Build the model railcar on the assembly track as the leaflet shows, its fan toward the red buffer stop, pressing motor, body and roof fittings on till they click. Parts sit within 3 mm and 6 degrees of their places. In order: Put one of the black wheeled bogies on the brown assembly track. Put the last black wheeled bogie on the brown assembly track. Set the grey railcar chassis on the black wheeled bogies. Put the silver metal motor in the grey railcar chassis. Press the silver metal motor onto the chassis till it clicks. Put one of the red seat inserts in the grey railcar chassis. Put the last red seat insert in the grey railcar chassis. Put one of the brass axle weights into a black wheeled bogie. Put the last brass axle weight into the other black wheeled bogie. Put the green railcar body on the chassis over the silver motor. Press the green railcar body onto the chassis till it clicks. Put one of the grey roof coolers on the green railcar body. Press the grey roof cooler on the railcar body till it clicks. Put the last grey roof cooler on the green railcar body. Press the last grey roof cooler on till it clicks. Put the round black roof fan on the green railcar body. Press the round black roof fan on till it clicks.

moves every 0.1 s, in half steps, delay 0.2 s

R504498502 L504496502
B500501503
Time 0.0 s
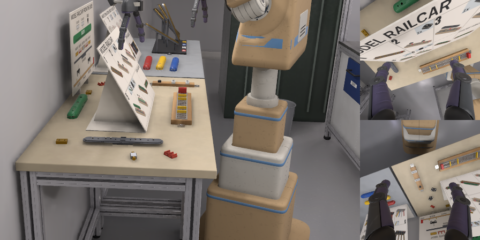C520 R519562724500600500462500407126t500426646i500574647e554484768 L460568634500600500538500593126t500575646i500426647e507489606

B500502510
B500505521
B500508532
B499510541
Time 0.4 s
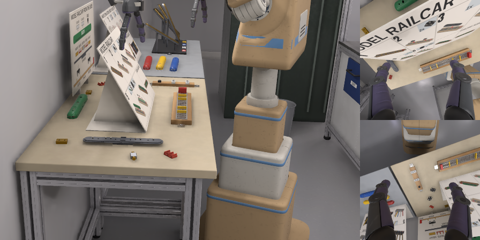C520 R518562722500600500464500407126t500426646i500574647e553484767 L461568631500600500536500593126t500575646i500426647e508489605

B499512551
B499514560
B499516566
B498518574
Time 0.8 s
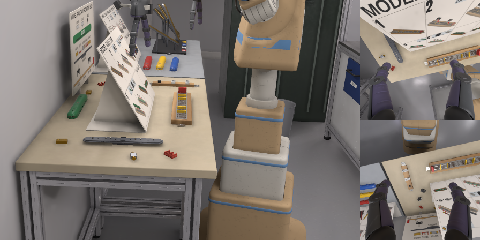C520 R514562709500600500477500403126t500426646i500574647e544484758 L470568611500600500523500597126t500575646i500426647e519489592

L503498500 B498519579
B498519581
B498520584
B498519581
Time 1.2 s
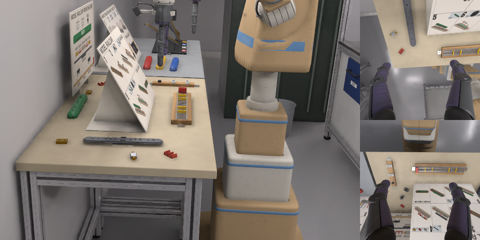C520 R512562686500600500498500400126t500426646i500574647e531484742 L490568580500600500502500600126t500575646i500426647e541489574

B498519582
B498518578
B499518575
B499517568
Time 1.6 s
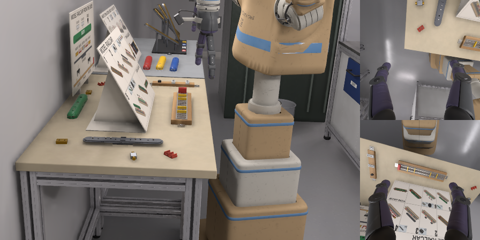C520 R516562661500600500522500402126t500426646i500574647e521484720 L520568553500600500478500598126t500575646i500426647e571489559

B499515562
B499513554
B499511545
B499508535
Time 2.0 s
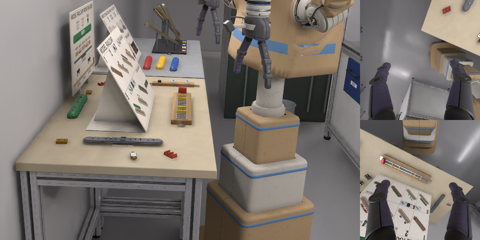C520 R523562642500600500540500409126t500426646i500574647e517484700 L548568537500600500460500591126t500575646i500426647e598489552

B500505524
B500503513
hold
hold
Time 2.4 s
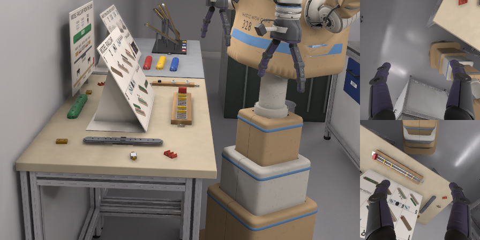C520 R528562633500600500549500413126t500426646i500574647e516484689 L562568531500600500451500587126t500575646i500426647e612489551

hold
R492500516t500512500i500488500e496494511 B500500500
R479502532e485488527
R464504551t500511500i500489500e465492543
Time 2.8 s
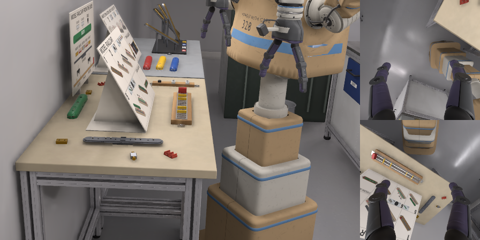C520 R528562633500600500549500413126t500426646i500573647e516484688 L562568531500600500451500587126t500575646i500426647e613489551

R452508568502498499500t500507499i500490499e449500555
R439518587500496497500t500506500i500489500e438506570
R432524597502492499500t500505500i500489500
R433530602503488498500t500506500i500488500
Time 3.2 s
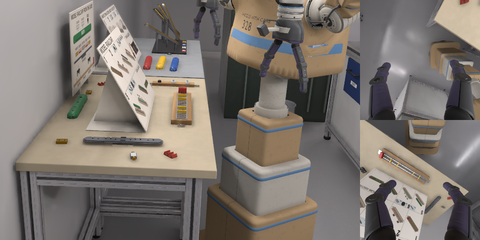C520 R519564645500600500550500413101t500440646i500558647e509483697 L562568531500600500451500587126t500575646i500426647e613489551

R434534601503486498500t500507500i500489500
R435538602502484499500t500508500i500489500
R435538602501484502500t500508500i500488500e467524587
R435538602501482502500t500508500i500488500e475524588
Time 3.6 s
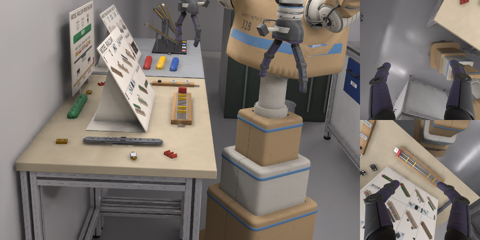C520 R505571666502600501557499418080t500448646i500544647e496486716 L562568531500600500451500587126t500575646i500426647e614489551

R437540604500480503500t500508500i500489500e480532590
R437544601500482503500t500508500i500495500e482540590
R437546598500482503500t500510500i500496500e489544586
R433552596501482502500t500511500e490550574
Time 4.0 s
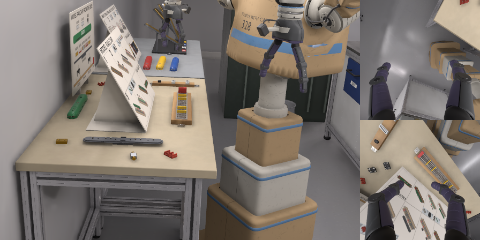C520 R491580687502600500568499427057t500458646i500532647e490492737 L562568531500600500451500587126t500575646i500426647e614489551

R433558586503484500500t500509498i500484496e490550559
R433570576504488499500t500504500i500499500e485558540
R435578567506492501500t500502500
R439586558504496502500
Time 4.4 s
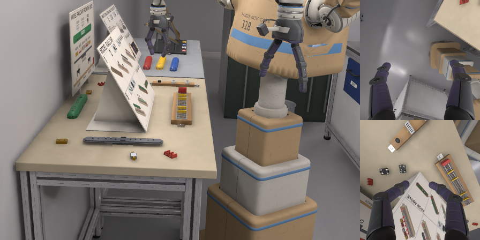C520 R477593706503600501577498436038t500470645i500524646e488503754 L562568531500600500451500587126t500575646i500426647e614489551

R446592548499498506500
R465586527497498505500e487564513
R482572509495498507500e489564509
R493550495e490550500
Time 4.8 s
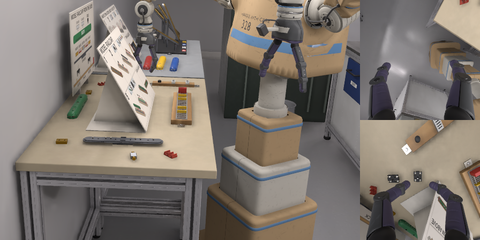C520 R465612718503600502579499438041t500470646i500528647e485515759 L562568531500600500451500587126t500575646i500426647e614489551

R501528489e492528493
R504512492500498503500
hold
R502496499498500501500
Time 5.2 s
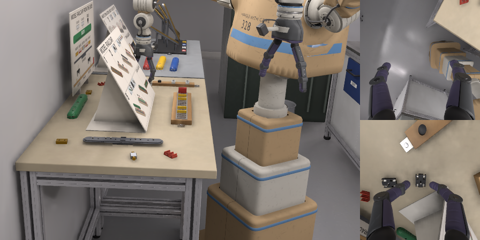C520 R464622717501600500579499439042t500471646i500529647e483526760 L562568531500600500451500587126t500575646i500426647e614489551

hold
R502500499
R500510497
R499522496500498500500
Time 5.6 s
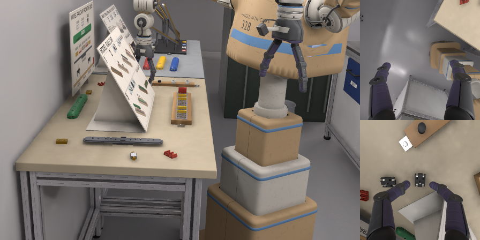C520 R464622717500600500580500440042t500471646i500529647e483526760 L562568531500600500451500587126t500575646i500426647e614489551

R500526497
R501524502
R501520502e496518498
R503514500e497520500
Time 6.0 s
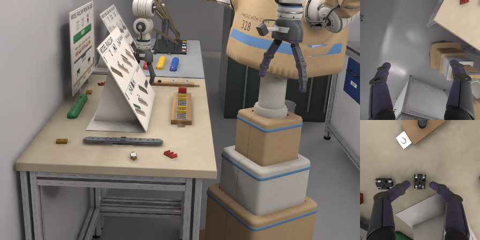C520 R464627716501600500580499440042t500471646i500529647e482528758 L562568531500600500451500587126t500575646i500426647e614489551

R503506500
hold
Ri500501500
hold
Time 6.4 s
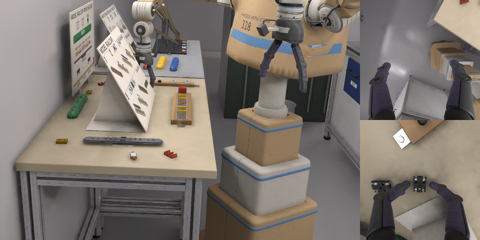C520 R464629716500600500580500440041t500470646i500528646e482531758 L562568531500600500451500587126t500575646i500426647e614489551

Rt500505500i500495500
Ri500496500
hold
Rt500505500i500496500
Rt500505500i500496500
Rt500505500i500496500
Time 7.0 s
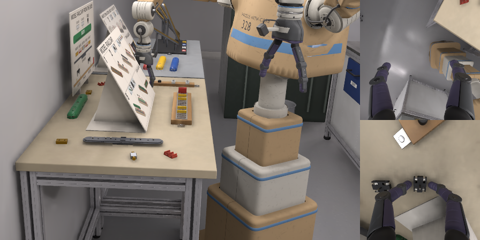C520 R464629716500600500580500440035t500474646i500526646e482531758 L562568531500600500451500587126t500575646i500426647e613489551

Rt500505500i500496500
Rt500505500i500496500
Rt500505500i500496500
Rt500501500i500500501
Rt500505498i500494498
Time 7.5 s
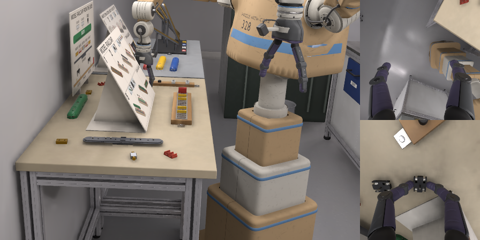C520 R464629716500600500580500440026t500479646i500521647e482531758 L562568531500600500451500587126t500575646i500426647e613489551

Rt500509496i500487495
Rt500513495i500483493
hold
hold
R504490502
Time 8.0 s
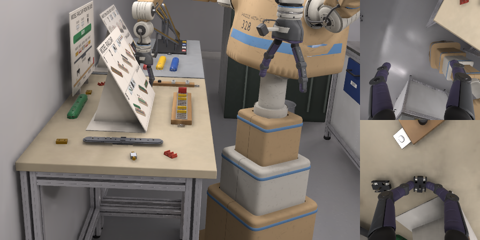C520 R464629716500600500580500440022t500480645i500519646e482531758 L562568531500600500451500587126t500575646i500426647e614489551

R506478501
R516466500
R531464501500498500500
R557470495500494500500
R577480485500492500500
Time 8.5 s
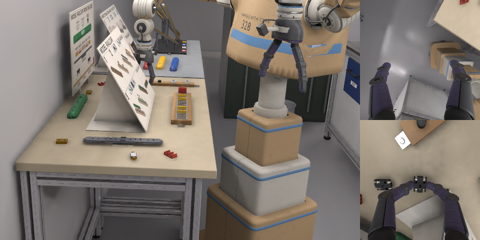C520 R465626716500600500580500440022t500480645i500519646e482530759 L562568531500600500451500587126t500575646i500426647e614489551

R580486469500494500500
R573486450500494500500
R558482426502492499500
R551478403500488497500e470476391
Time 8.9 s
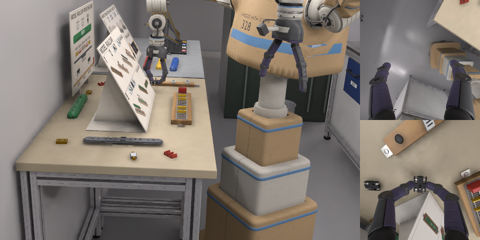C520 R479621712499600500583500444022t500480645i500519646e483528760 L562568531500600500451500587126t500575646i500426647e614489551

R546478390499484498500e477476378
R542482388499478498500e489484373
R539488385499474498500e501488372
R537492386499470498500e512492376
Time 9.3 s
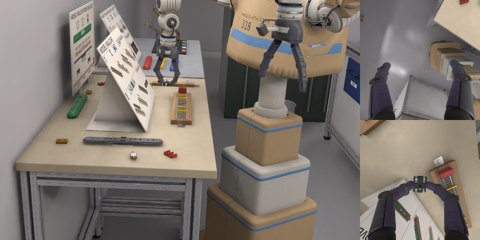C520 R489618693499600500587501451022t500480645i500519646e477524739 L562568531500600500451500587126t500575646i500426647e613489551

R535494386500468500500e520500380
R532496386498468501500e527504389
R529500388497468500500e535504399
R526500395497470500500
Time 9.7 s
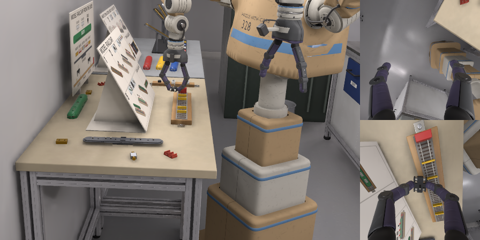C520 R497616669500600501595500470022t500480645i500519646e479522712 L562568531500600500451500587126t500575646i500426647e614489551

R520500410497476500500
R517500428498480501500
R510500451498488501500
R506500472498492501500
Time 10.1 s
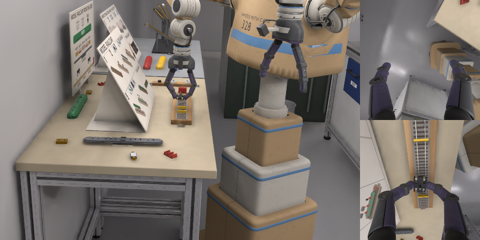C520 R502617646501600500600499491022t500480645i500519646e487523692 L562568531500600500451500587126t500575646i500426647e614489551

R503498490
hold
hold
R500498503
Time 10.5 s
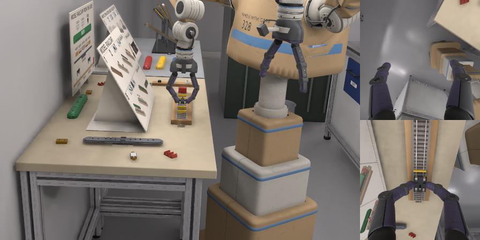C520 R504617638500600501600500498022t500480645i500519646e491524685 L562568531500600500451500587126t500575646i500426647e614489551

R500500503
R501510504
R499520506
R499520506
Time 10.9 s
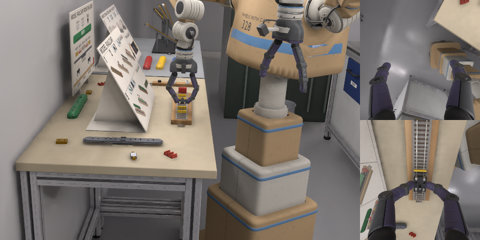C520 R503617638500600500600500498022t500480645i500519646e491524685 L562568531500600500451500587126t500575646i500426647e614489551

R501516504
R500510503498498501500
R500508503
R502508503
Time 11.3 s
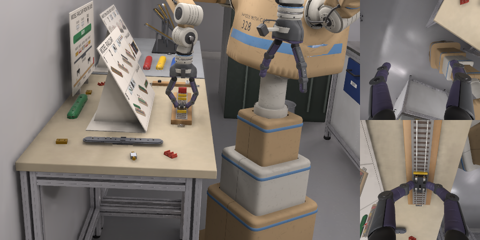C520 R503622638500600500600500498022t500480645i500519646e491527685 L562568531500600500451500587126t500575646i500426647e614489551

R502506503
hold
R500500503
hold
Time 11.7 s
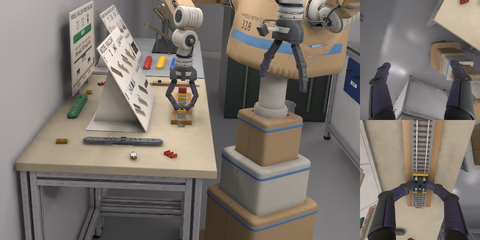C520 R503624638500600500600500499022t500480645i500519646e491528685 L562568531500600500451500587126t500575646i500426647e614489551

hold
Rt500508498i500487496
Rt500503499i500496499
Rt500499500i500501500
Rt500497500i500503500
Rt500495500i500505500
Rt500493500i500507500
hold
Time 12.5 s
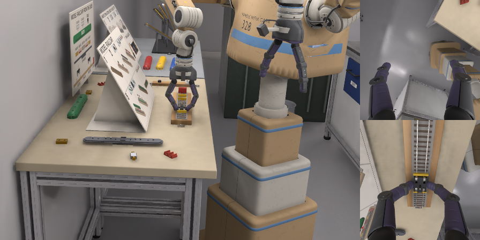C520 R503624638500600500600500499026t500479645i500521646e491528685 L562568531500600500451500587126t500575646i500426647e614489551

R502496503
hold
Ri500500501
hold
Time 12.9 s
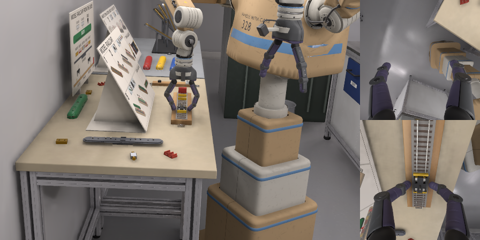C520 R503624639500600500600500499039t500472646i500528646e491528685 L562568531500600500451500587126t500575646i500426647e614489551

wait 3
R502496506
hold
R501496504
hold
hold
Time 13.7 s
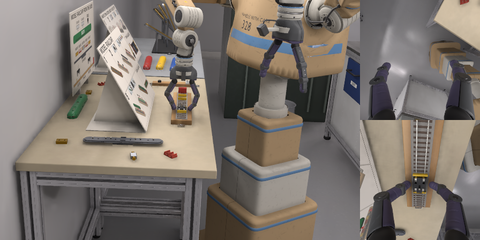C520 R503624639500600500600500499039t500472646i500528647e491528685 L562568531500600500451500587126t500575646i500426647e614489551

R502482503t500499501i500501500
R502468506
R499456518
R497452535
R490452564500498500500
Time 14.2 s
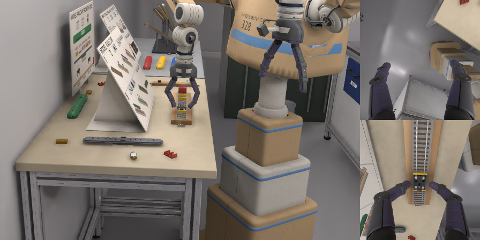C520 R503620639500600499600500499041t500471646i500528647e491526686 L562568531500600500451500587126t500575646i500426647e614489551

R478460591502496499500e462466578
R470470610502494499500e460470598
R466480621502494499500e465480607
R465486627502492499500
